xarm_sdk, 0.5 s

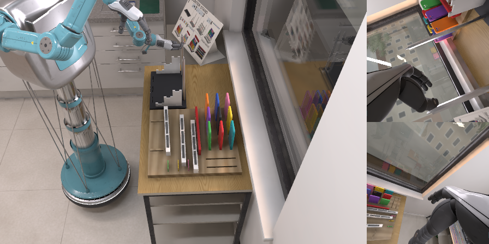R 539 -73 751, 0 0 -100, 100 0 0, 96, tips 15 -12 123, 21 106 124, 4 106 125. L 401 499 302, 34 88 -35, -94 31 -13, 32, tips 15 -23 124, 21 -70 126, 4 -70 126. Base. Camera 1171 -928 1466, -31 59 -75, 89 46 0
right.set_servo_cartesian([538.6, -73.0, 751.2, 180.0, -0.1, 90.0])
right.set_gripper_position(850)
right.move_thumb(15.0, -12.0, 123.1)
right.move_index(21.2, 105.6, 124.3)
right.move_middle(4.0, 106.3, 125.3)
left.set_servo_cartesian([400.6, 499.3, 302.0, -159.5, 68.1, -89.0])
left.set_gripper_position(280)
left.move_thumb(15.1, -23.3, 124.3)
left.move_index(21.0, -69.9, 125.5)
left.move_middle(4.2, -69.9, 125.8)
base.move(0.0, 0.0, 0.0)

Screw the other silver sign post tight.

right.set_servo_cartesian([538.5, -72.9, 751.2, 180.0, -0.1, 90.0])
left.set_servo_cartesian([415.2, 479.6, 309.1, -158.1, 46.7, -90.0])
left.set_gripper_position(283)
left.move_thumb(15.2, -22.9, 125.1)
left.move_index(21.0, -70.0, 125.5)
left.move_middle(4.2, -69.9, 125.7)
base.move(0.1, -0.1, 0.0)
